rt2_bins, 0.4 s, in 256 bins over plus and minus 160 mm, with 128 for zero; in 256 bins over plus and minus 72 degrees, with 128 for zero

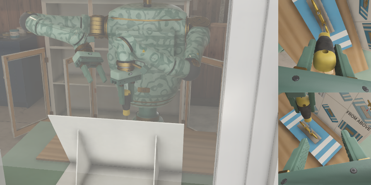R 435 -141 292, 55 52 -65, 79 -58 20, 60. L 483 -16 232, 0 0 -100, 78 -63 0, 33. Base. Camera 1629 220 681, -93 -15 -34, -16 99 0

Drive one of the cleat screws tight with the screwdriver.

0 128 128 128 128 128 128 116 128 129 134 128 128 188 202 128 128 128
